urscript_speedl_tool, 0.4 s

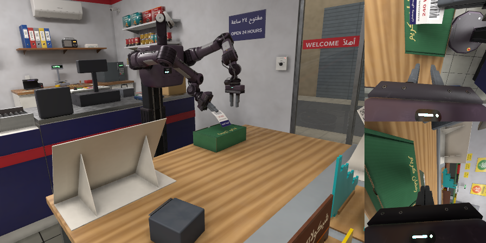R 180 303 1357, 57 51 -64, 34 -86 -38, 0. L 304 286 1433, 0 100 1, -67 -1 75, 28. Base. Camera 493, -1 25 97, 100 5 0

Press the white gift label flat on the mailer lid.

speedl(in_tool([0.006, -0.009, 0.005, -0.02, 0.01, 0.01]), a=5) # right
rq_move(255) # right
speedl(in_tool([0.018, -0.096, 0.085, 0.00, -0.01, 0.02]), a=5) # left
rq_move(190) # left
set_base([0.000, 0.000, 0.000])
